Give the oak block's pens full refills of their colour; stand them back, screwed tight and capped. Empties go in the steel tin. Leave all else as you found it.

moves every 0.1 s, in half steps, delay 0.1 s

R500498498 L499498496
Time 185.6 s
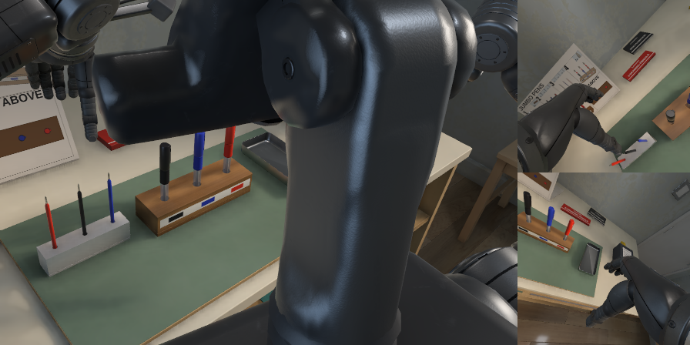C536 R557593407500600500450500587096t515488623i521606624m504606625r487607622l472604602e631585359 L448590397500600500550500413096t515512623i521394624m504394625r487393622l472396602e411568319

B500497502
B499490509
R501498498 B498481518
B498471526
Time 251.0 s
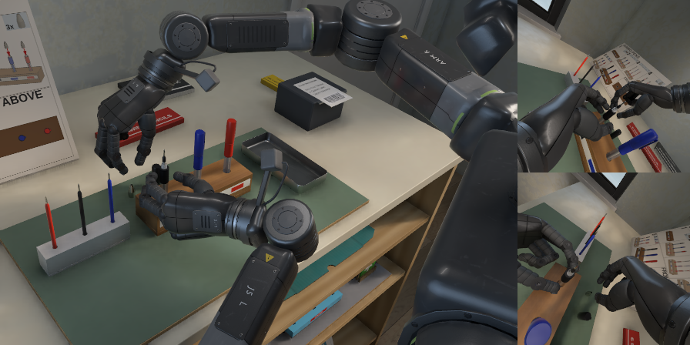C536 R461622413500600500421500439016t515531625i524563626m507563625r491541565l478540559e554571447 L478620400453521586588500548025t514473625i523434625m506433625r490460566l479461560e494645308

hold
Rt500499500i500502500m500499500
Rt500490502i500513502m499493496
Rt500475502i498528502m498482477
Rt500464500i495535499m499482461
Rt500467497i495530496m500489461
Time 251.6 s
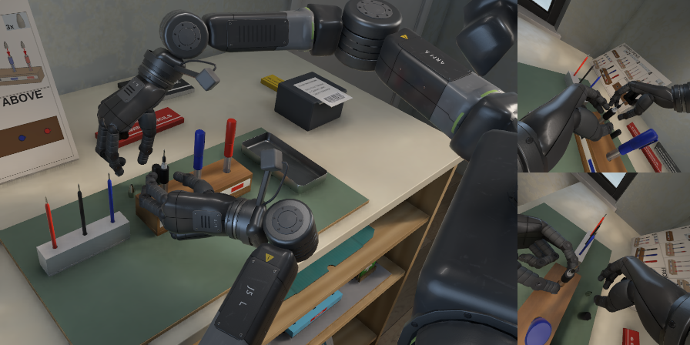C536 R461622413500600500421500439028t515521626i523576628m506554618r491540566l478539559e554571447 L478620400453521586588500548025t514473625i523434625m506433625r490460566l479461560e494645308

Rt500479496m501498476
Ri496507497m501499490
Rm501500495
Rm500501496
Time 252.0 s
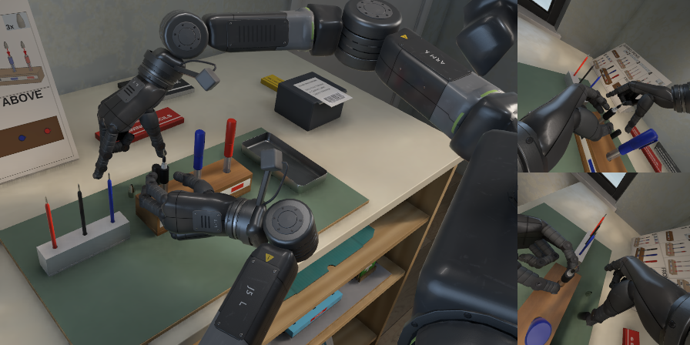C536 R461622413500600500421500439069t515489623i518604625m506543579r491540566l478539559e554571447 L478620400453521586588500548025t514473625i523434625m506433625r490460566l479461560e494645308

R500486498t500505501i499496500
R500468498499500502500t500511501i499491500
R500442498497496505500t500513501i499490500
R501416498497494505500t500513500i500493499
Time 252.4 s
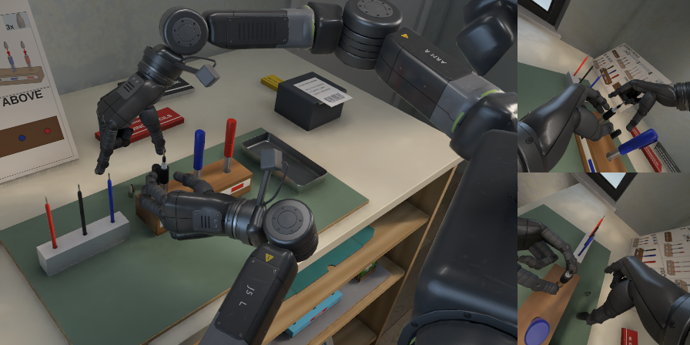C536 R461620413500600500421499439062t515493624i515597626m506544575r491540566l478539559e554570446 L478621401453521586588500548025t514473625i523434625m506433625r490460566l479461560e494645308

R514406488497492505500t500512500i500492499e512466499
R534416473495492505500t500513500i500489500e527462508
R556446461497492503500t500513500i500488500
R569480454t500511500i500488500
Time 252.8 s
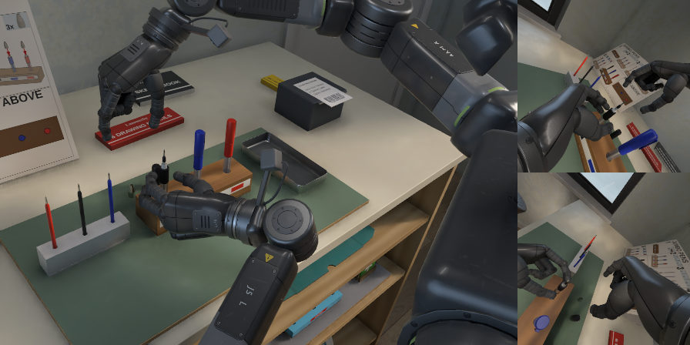C536 R463603411496600497424495435040t515509624i515585625m506544575r491540566l478539559e557564447 L478620400453521586588500548025t514473625i523434625m506433625r490460566l479461560e494645308

R567500454500496500500t500509500i500488500
R551506465t500508500i500488500
R531504476t500509500i500488500
R516502488t500510500i500494500
